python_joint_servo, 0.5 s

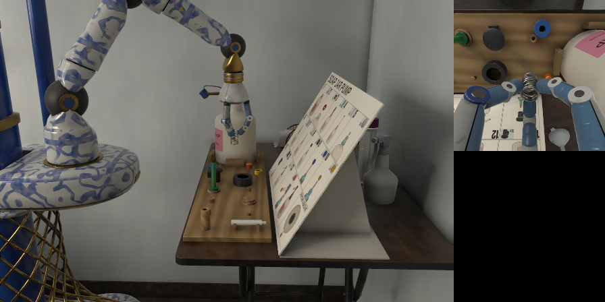R joints -28 27 -12 98 7 55 -47, 508 151 153, 0 1 -100, 51 86 1, 20, tips 0 -18 147, 16 9 146, -15 9 146. Torso joints 467. Base. Camera 545 -1135 476, -5 96 -29, 100 4 -1
arm.servo_j([-0.481, 0.478, -0.209, 1.714, 0.125, 0.956, -0.815])
arm.gripper.move(0.020)
arm.move_thumb(0.000, -0.018, 0.147)
arm.move_index(0.016, 0.009, 0.146)
arm.move_middle(-0.015, 0.009, 0.146)
torso.move(0.467)
base.move(0.000, 0.000, 0.000)

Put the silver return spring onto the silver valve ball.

arm.servo_j([-0.592, 0.433, -0.233, 1.433, 0.109, 1.286, -0.690])
arm.gripper.move(0.005)
arm.move_thumb(0.000, -0.013, 0.145)
arm.move_index(0.010, 0.006, 0.144)
arm.move_middle(-0.010, 0.006, 0.144)
